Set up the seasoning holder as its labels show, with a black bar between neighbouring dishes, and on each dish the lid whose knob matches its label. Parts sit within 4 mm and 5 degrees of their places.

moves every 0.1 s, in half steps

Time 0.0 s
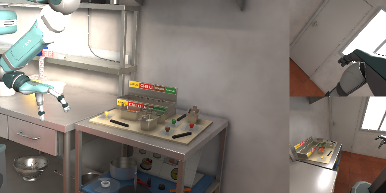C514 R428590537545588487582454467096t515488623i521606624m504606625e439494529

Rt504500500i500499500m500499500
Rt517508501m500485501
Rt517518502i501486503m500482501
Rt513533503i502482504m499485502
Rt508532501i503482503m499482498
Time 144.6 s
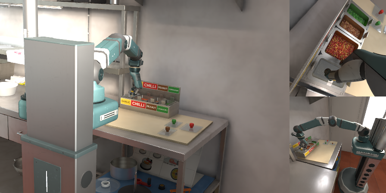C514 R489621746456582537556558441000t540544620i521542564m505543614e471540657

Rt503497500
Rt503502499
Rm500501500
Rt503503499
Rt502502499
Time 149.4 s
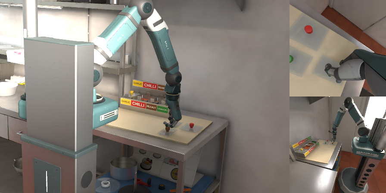C514 R535631643456580541558560445000t547553615i521542564m505543614e498497608

R500526500500502500500
R500530500t500499500
R500526500
R500516500
R500508500
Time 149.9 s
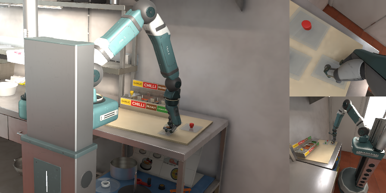C514 R535637643456580542558560445000t547550615i521542564m505543614e502501610

hold
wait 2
Rt493505500
hold
Rt493504500
Rt494501501
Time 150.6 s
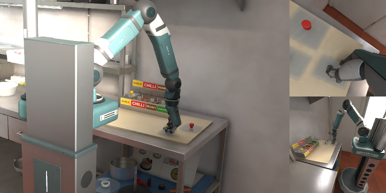C514 R535637643457580542558560445000t542553615i521542564m505543614e502501610

Rt493500501m500499499
Rt494498502
Rt495498502
Rt495498501m500499498
hold
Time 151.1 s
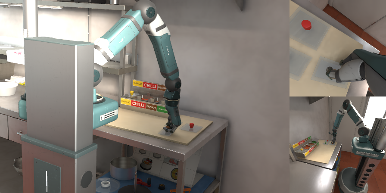C514 R535637643457580542558560445000t539550618i521542564m505543614e502502610

Rt495501500
hold
hold
R500494500
R500488500
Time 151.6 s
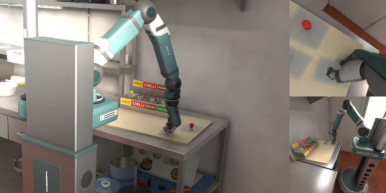C514 R535637643456580542558560445000t537551617i521542564m505542613e502501610

R500478500
R500472500
R500474500
R499482498
hold
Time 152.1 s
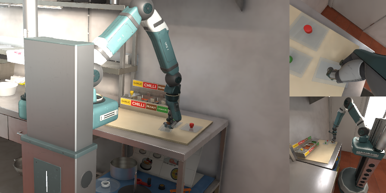C514 R535631643457580542558560445000t537551617i521542564m505543613e498498608

hold
hold
R498494505
R496488514
R488478527
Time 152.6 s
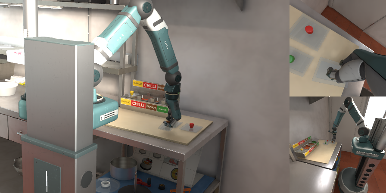C514 R535630644457580542558560445000t537551617i521542564m505543613e497497608

R479468544500502500500
R471460564
R466456578500504500500
R462458589500504500500
R461464595500506500500
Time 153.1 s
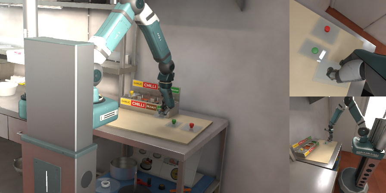C514 R527620662458580543556560443000t537551617i521542564m505543613e488494613

R465472597500506500500
R468478600500506500500
R475482603502508499500
R480482605502508499500
R487484605500508500500
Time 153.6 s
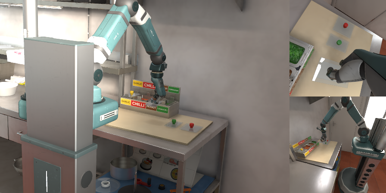C514 R519614689461580546552560440000t537550617i521542564m505543613e483498624

R493486602500510500500
R495488590502510499500
R497490573502508499500
R497492548
R498496529502502499500
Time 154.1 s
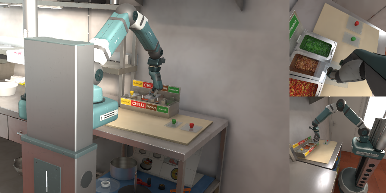C514 R517611711464580548548560436000t537550617i521542564m505543613e482507634

R500498512502502499500
hold
hold
hold
hold
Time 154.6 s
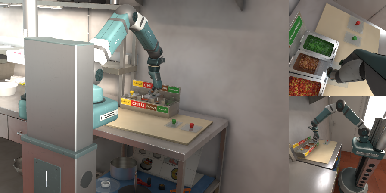C514 R517611712465580549548561436000t537550617i521542564m505543613e482507635

R512498521
R524498539
R529502548
R528500546
R522500540
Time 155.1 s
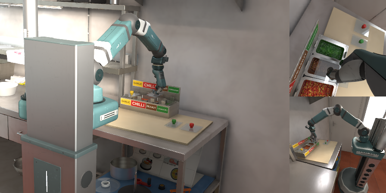C514 R523611722465580549548560436000t537551617i521542564m505543613e485516641

R518502533
R514508525
R509512513
R505514504
R500516500
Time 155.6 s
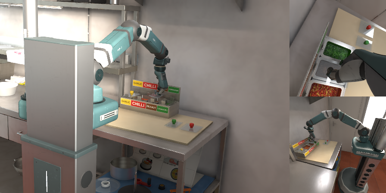C514 R526614727465580549548561436000t537551617i521542564m505543613e487524644

R500516500
R500516500
R500516500
R500516500
R500514500
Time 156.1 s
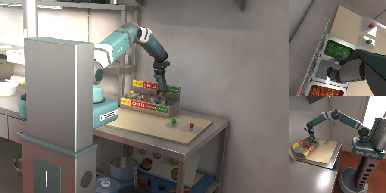C514 R526618727465580549548561436000t537551617i521542564m505543613e488526645

R499512498
R499510498
R499508498
R499508498
R501508497
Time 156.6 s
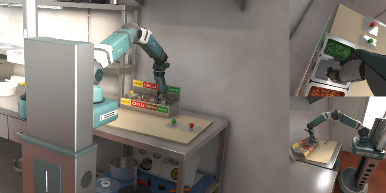C514 R526620727465579550548561436000t537550617i521542564m505542612e488526645

R501508497
hold
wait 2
R498504496
R499502494
hold
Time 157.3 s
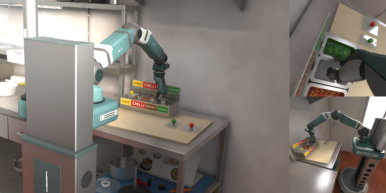C514 R525621726465580549548561436000t537550618i521542564m505542612e488526645

R498500496
hold
R498502496
R498504496
R499506498
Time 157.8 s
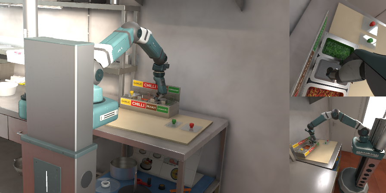C514 R525621726465580549548561436000t537550617i521542564m505542612e488525645

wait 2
R499502498
R499500498
R499500498498498501500
R498502501500496500500
R498504501500496500500
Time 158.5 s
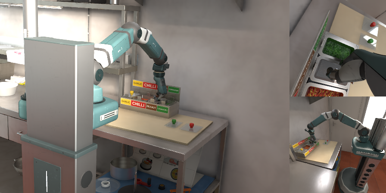C514 R525621726464580549548561437000t537550617i521542564m505542612e488526645

R498504501
hold
hold
Rt504493503m499502503
Rt504493502
Rt503496501m499503503
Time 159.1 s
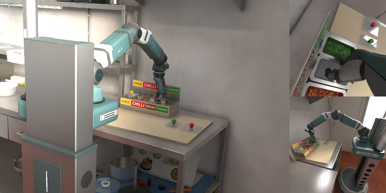C514 R525621726464580548549560437000t540545619i521542564m505542613e488526645

R500502500t503498500m499503503
Rt503502499m499504503
hold
Rt502502499m499504502
Rt502501499
hold
Rt502501499
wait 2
Rt501501500
R500500500
Rt501500500
Rt501499500
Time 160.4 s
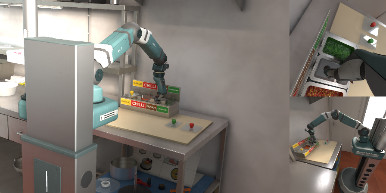C514 R525621726464580548549560437000t546547617i521542564m505543614e488526645

Rt501499500
hold
Rt493504500m500502501
Rm500501501
Rt493504500
Rt494503500m500500501
R501502502t494503500m500500501
